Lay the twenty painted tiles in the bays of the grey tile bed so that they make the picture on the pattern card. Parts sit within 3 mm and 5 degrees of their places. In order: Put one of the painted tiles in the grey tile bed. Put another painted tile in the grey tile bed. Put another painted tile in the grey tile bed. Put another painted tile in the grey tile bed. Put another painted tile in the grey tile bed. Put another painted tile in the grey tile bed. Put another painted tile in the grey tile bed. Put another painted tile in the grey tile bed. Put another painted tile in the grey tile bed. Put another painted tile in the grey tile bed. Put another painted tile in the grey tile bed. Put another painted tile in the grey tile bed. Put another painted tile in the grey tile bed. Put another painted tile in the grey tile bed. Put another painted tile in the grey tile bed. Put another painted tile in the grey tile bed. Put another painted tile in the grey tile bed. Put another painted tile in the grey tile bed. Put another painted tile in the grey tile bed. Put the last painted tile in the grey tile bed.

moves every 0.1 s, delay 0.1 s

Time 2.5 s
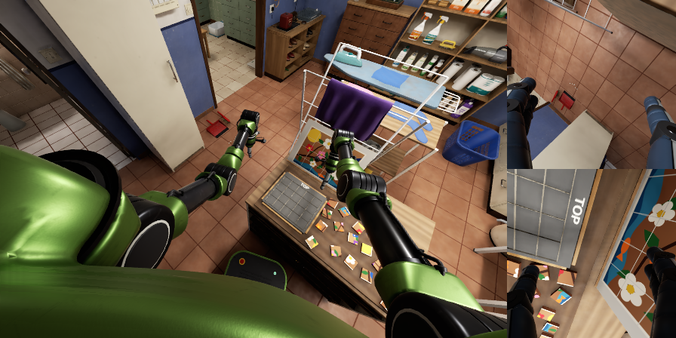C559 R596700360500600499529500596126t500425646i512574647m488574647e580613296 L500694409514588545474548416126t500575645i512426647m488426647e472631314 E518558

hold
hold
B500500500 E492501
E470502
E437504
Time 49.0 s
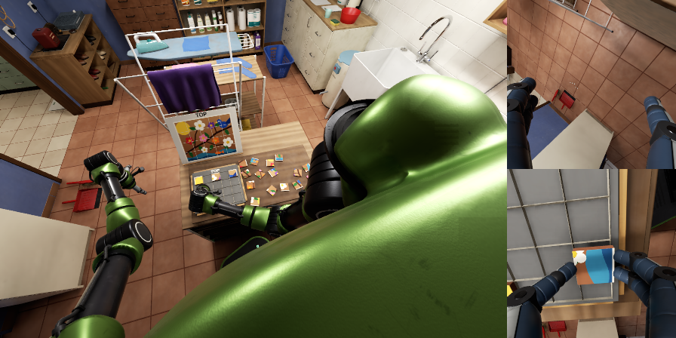C562 R441723317500600500524500403044t500473645i512534647m488534647e528654275 L353693334471588538553548430126t500575645i512426647m488426647e412630256 E463561

hold
R500502500
R500508501499499501500
R500512502499498501500
R500512501
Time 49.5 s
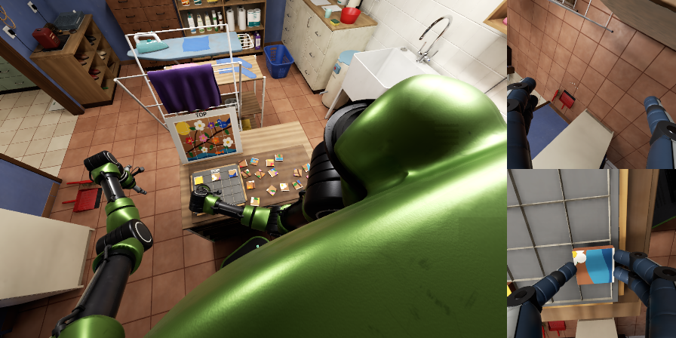C562 R441723317500600500524500403044t500473645i512534647m488534647e528654275 L353693334471588538553548430126t500575645i512426647m488426647e412630256 E463561

R501508500
hold
hold
hold
hold
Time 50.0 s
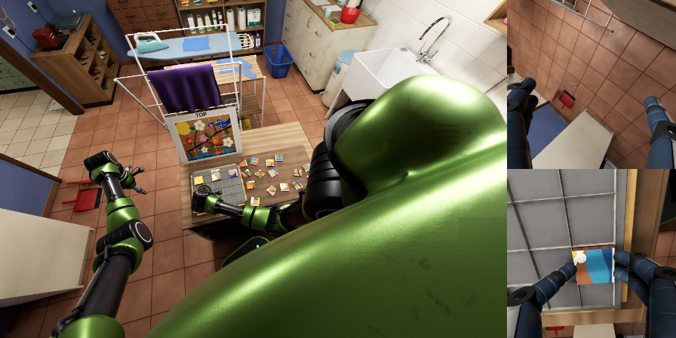C562 R441727318499600499526500403044t500473645i512534647m488534647e527654276 L353693334471588538553548430126t500575645i512426647m488426647e412630256 E463561

Rt500504499i500496499m500495499
R501500500500501500500t500499500i500499500m500499500
Rt500498500i500502500m500502500
R500498500500500500500t500498500i500503500m500503500
R501492499t500497500i500504500m500504500
R502485499t500489500i500508500m500508500
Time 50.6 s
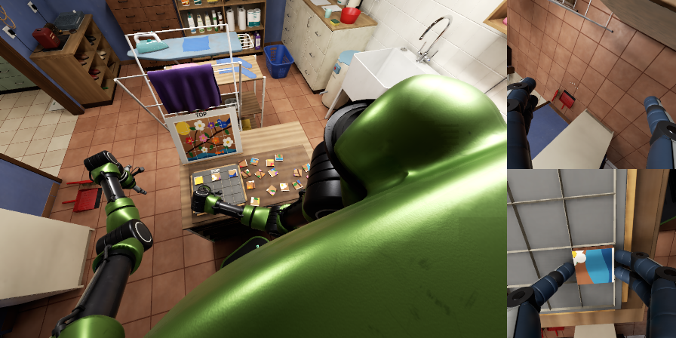C562 R441727318499600499525499403048t500471645i512536647m488536647e527654276 L353693334471588538553548430126t500575645i512426647m488426647e412630256 E463561

R513481500500502500500t500487500
R525480501500504500500t500490500i500503500m500503500
R544484501500507500500
R559489502500510500500
R572494502500512499500
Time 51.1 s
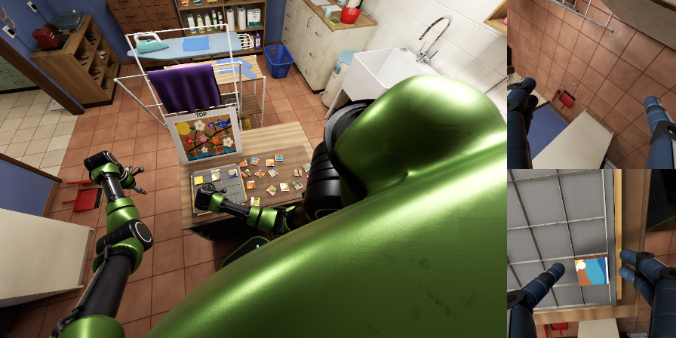C562 R450720318499600499521499402067t500458645i512542647m488542647e534655274 L353693334471588538553548430126t500575645i512426647m488426647e413630256 E463561

R578497503501513499500
R581500503501513499500
R580502503501513499500
R578506502500513499500
R573510501500512499500
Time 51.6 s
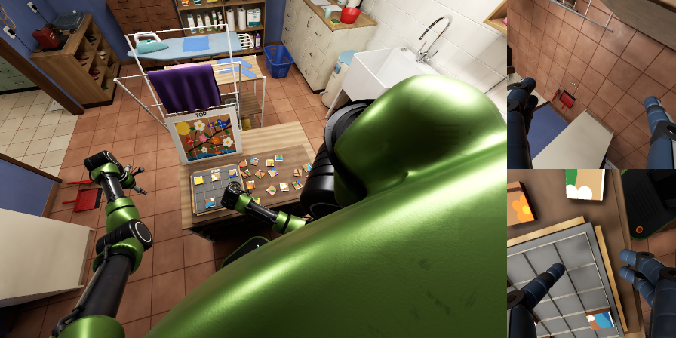C562 R481719320499600500503500400067t500458645i512542647m488542647e556653263 L353693334471588538553548430126t500575645i512426647m488426647e412630256 E463561

R562515501500510499500
R548518501501508499500
R530515500
hold
hold
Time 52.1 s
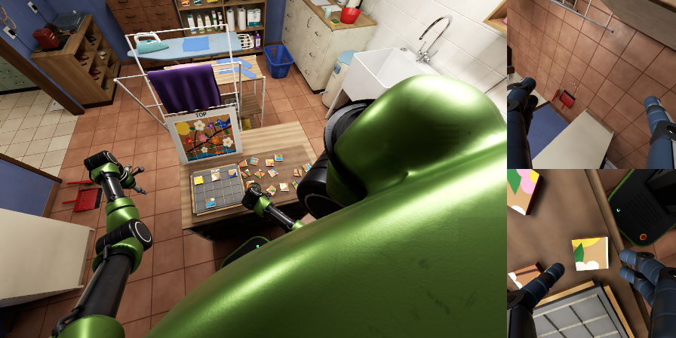C562 R502725321500600500491500400067t500458645i512542647m488542647e565648251 L353693334471588538553548430126t500575645i512426647m488426647e412630257 E463561

hold
hold
R501507499t500504500i500496500m500496500
R502514499t500505500i500495500m500495500
R502516499t500505500i500495500m500495500
R501512499500500501500t500505500i500495500m500495500
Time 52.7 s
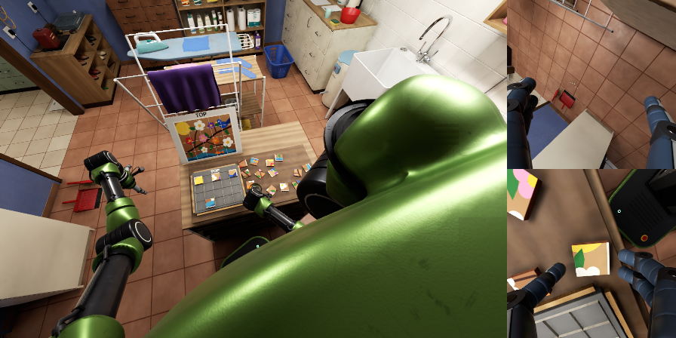C562 R503728321501600500490500400062t500461645i512539647m488539647e565648250 L353693334471588538553548430126t500575645i512426647m488426647e412630256 E463561

R501507499t500505500i500495500m500495500
Rt500505500i500495500m500495500
Rt500505500i500495500m500495500
Rt500505500i500495500m500495500
Rt500505500i500495500m500495500
